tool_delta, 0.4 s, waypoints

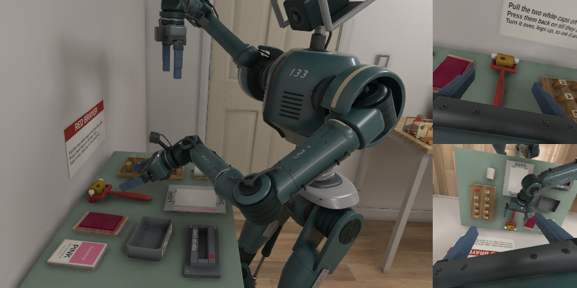R -116 138 890, 0 100 0, 38 0 -92, 110. L -218 442 814, -86 51 5, 6 0 100, 110. Base. Camera 520, 3 37 93, 100 -7 0

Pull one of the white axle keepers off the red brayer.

R474504533500500524451 L476498527499500501447 B500500500
